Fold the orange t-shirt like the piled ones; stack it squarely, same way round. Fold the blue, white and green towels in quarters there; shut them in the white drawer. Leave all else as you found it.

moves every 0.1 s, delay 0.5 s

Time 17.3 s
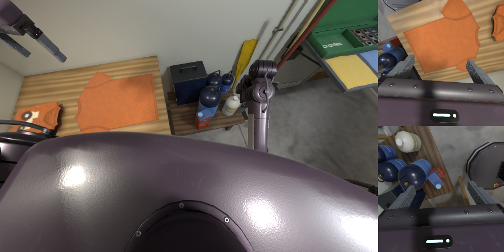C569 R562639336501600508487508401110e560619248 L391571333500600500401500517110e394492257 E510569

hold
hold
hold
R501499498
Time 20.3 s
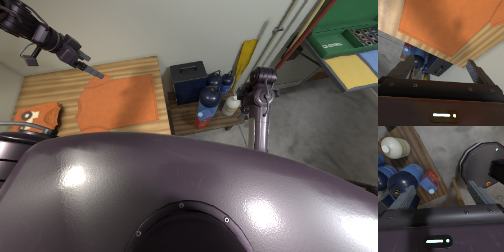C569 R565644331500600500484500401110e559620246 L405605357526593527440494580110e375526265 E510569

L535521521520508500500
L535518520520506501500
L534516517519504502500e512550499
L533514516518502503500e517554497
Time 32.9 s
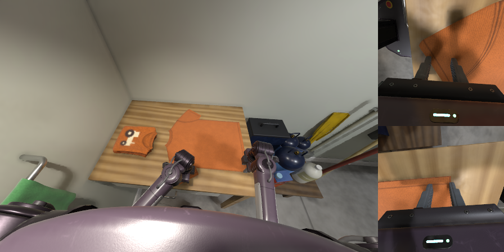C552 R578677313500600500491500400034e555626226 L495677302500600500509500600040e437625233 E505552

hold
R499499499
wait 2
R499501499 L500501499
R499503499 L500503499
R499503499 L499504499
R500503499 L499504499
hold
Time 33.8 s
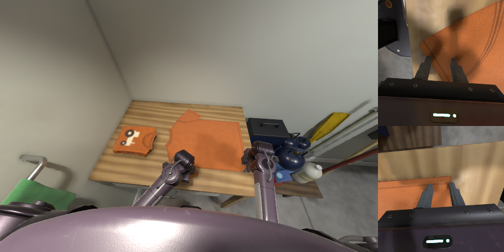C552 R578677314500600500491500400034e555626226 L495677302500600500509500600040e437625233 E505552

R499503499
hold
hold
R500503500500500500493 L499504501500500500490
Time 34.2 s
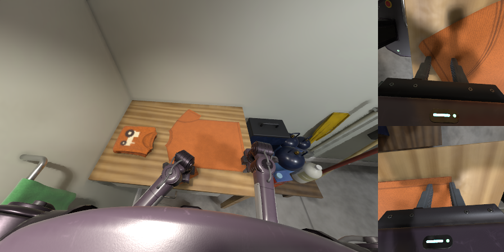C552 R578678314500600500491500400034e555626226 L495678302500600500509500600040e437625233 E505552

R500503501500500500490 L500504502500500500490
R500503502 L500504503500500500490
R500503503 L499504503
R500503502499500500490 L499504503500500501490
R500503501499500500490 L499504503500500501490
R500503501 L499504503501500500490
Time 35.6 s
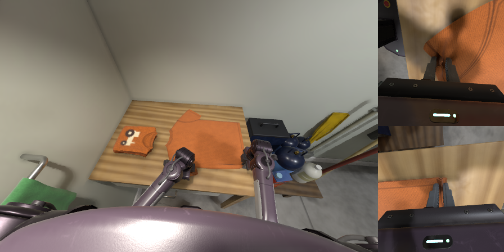C552 R578678317500600500491500400004e556626230 L496678306501600500509500600012e440626236 E505552

hold
hold
hold
hold
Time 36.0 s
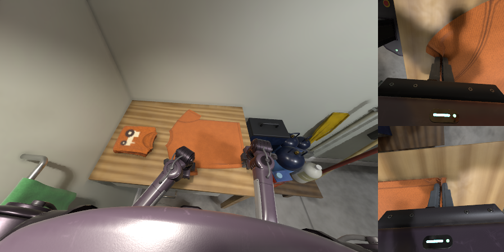C552 R578678318500600501491501400004e556626230 L496678307501600500509500600004e440626236 E505552

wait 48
R500498499498501500500 L499496501
R500494499497501500500 L499489501
R500492500497500500500 L499484502
R499491500497500501500 L499483502
R499491500497500501500 L500482504
R499492501496500500500 L500482506
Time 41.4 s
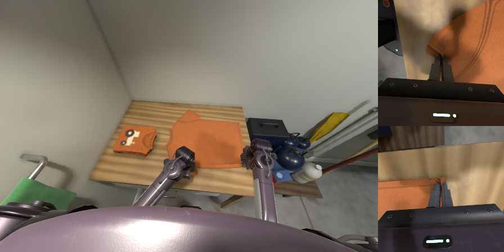C552 R578678318500600501491501400003e556626230 L496678307501600500509500600004e440626236 E505552

R500492504496500500500 L500482510
R501491505496500500500 L501482513
R501491506495500501500 L502482515
R500492506495500501500 L501482518
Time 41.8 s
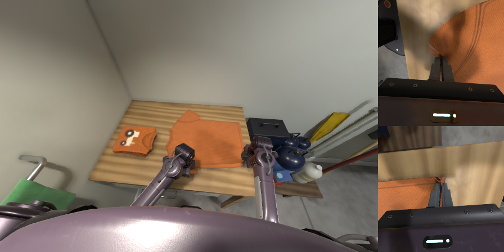C552 R578675318500600496491496401003e557626232 L496672307500600500509500600004e440626236 E505552

R500492508495500500500 L501483521
R500493509495500500500 L502485524
R500493510495500500500 L502487527
R500494511495500500500 L502489528
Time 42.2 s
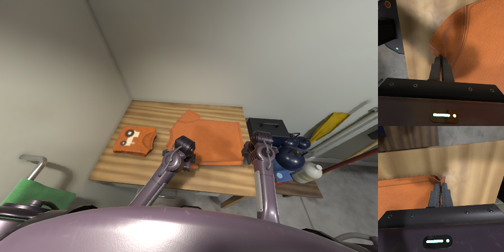C552 R578672319499600490491490401003e559626237 L496664312501600500509500600004e443626240 E505552

R501495511495500501500 L502492530
R501496512495500501500 L503495531
R500498512495500500500 L502498531
R500499512495500500500 L502500531
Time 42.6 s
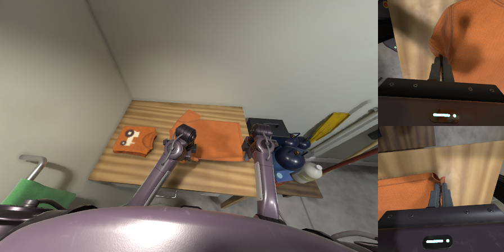C552 R578668323499598482491482402003e561625245 L497657322500600500509500600004e449626248 E505552

R500500511495500501500 L502503530
R500501511495500501500 L502506529501500500500
R500503510496500500500 L501509527
R500503509496500500500 L501511525
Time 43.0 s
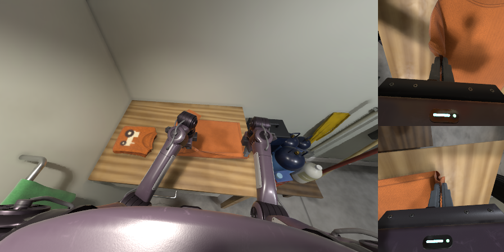C552 R579666328498597474491474404003e563622254 L498653335500600499509500600004e455623259 E505552

R500504508495500500500 L502513521
R500505507496500500500 L501515519
R500506505496500500500 L500516516
R500506504496500500500 L500516513
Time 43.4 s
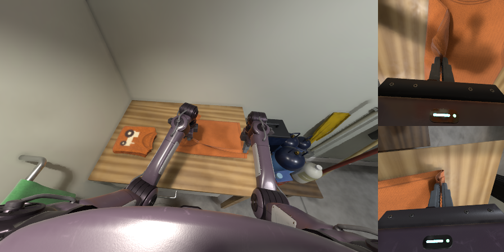C552 R579667334497594467492466406003e564618263 L499655349500600499509500600004e459618269 E505552

R500505504496500500500 L500516510
R499505502496500500500 L500516507
R499505501497500501500 L500515505
R499505500497500501500 L500514503
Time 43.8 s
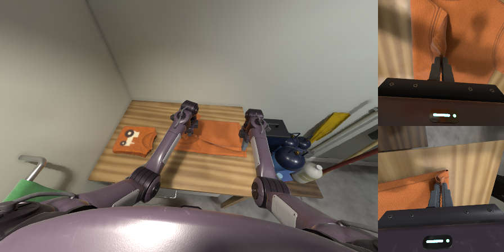C552 R580669338497592460492460409003e565614270 L500661359500600500509500600004e462614277 E505552

R499504499497500500500 L499513501
R499504499 L499511500
R499501499499500500500 L499505499
hold
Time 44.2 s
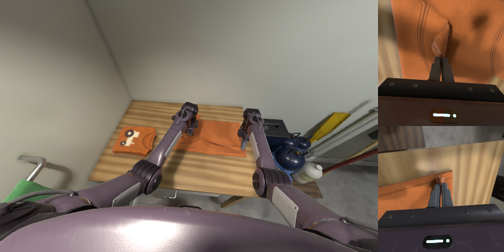C552 R580672340496589454492454412003e566610276 L501669364500600500509500600004e463610281 E505552

hold
hold
R499499498
hold
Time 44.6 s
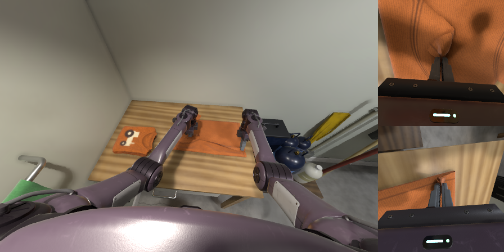C552 R580675341496587451492451413003e567606280 L501675366500600500509500600004e463609283 E505552

R499499498
hold
R499499497
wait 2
R499498499500500500519 L499499499500500500521
R499498499500500500540 L499499499500500500540
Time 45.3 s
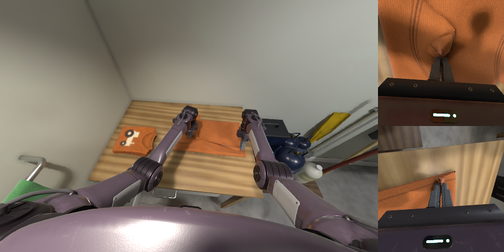C552 R580675341496587450492450414003e567606280 L501675366500600500509500600004e463609283 E505552

R499498498 L499498499500500500540
L499498499500500500540
R499498498 L499498499500500500539
hold
hold
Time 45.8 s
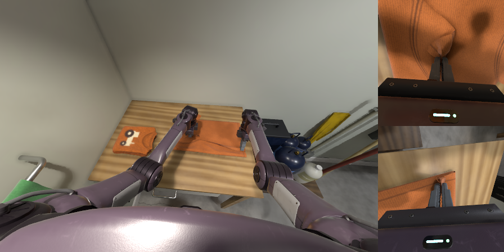C552 R580675340495587450492450414003e567606280 L501675366500600500509500600004e463609283 E505552

hold
hold
hold
hold
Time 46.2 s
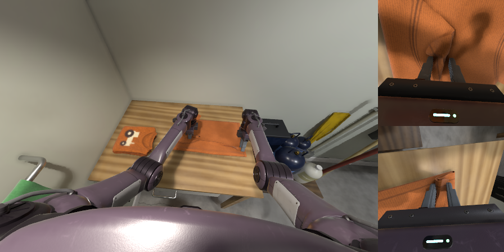C552 R580675340495587450492450414028e567606280 L501675366500600500509500600040e463609283 E505552

R499502498
hold
hold
hold
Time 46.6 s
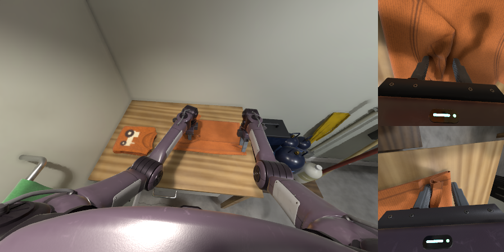C552 R580674341495587450492450414042e567606281 L501675366500600500509500600050e464609284 E505552

R499501498507500499500 L498498497503500500500
R499500498515500498500 L497497495505500499500
R498497497517500498500 L496496494506500499500
R498495497517500499500 L496496494506500499500
R499498498518500499500 L496498496505500500500
R499501498518500498500 L495499498505500500500
R499502499518500498500 L494500498505500499500e496506491
R499502499519500498500 L494500498505500499500
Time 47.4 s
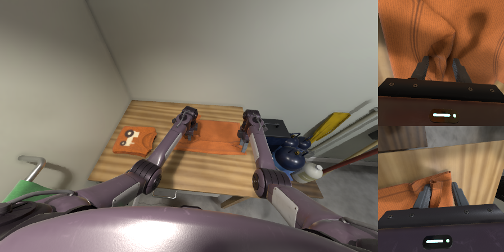C552 R580674340497592460492460409043e566612273 L501675365500600503509497600050e462611280 E505552

R499501498519500498500 L495500497506500500500
R499500499517500498500 L494500498506500500500
R500499504510500499500 L496499505504500499500
R500500509504500500500 L500499511503500499500
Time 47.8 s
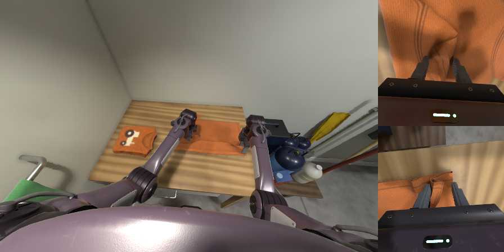C552 R580674340499599486491486401043e562621258 L499674364501599512509488599050e458616276 E505552

R501500512 L502499515
R501499512 L501500514502500500500
R501499510 L501498513503500500500
R500499510 L500498512503500500500
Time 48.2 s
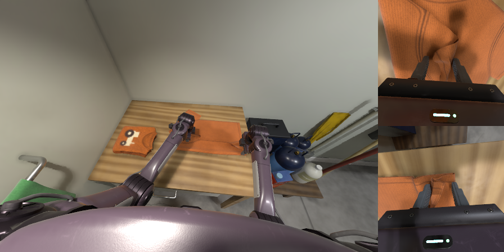C552 R580674341502599516491516402043e557625244 L497674364502598521509479597050e455619272 E505552

R500499510 L500497513503500499500
R500499511 L500498513503500499500
R500499511 L501498513503500500500
R501498511 L501499513503500500500
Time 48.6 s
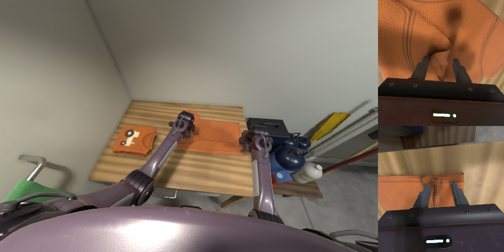C552 R580674345501598518491518402043e558624248 L497674370502597524509476597050e456616275 E505552

R501499511 L501498513503500499500
R500499510 L500498513503500499500
R500498510 L500498513503500500500
R500497510 L500497512503500500500
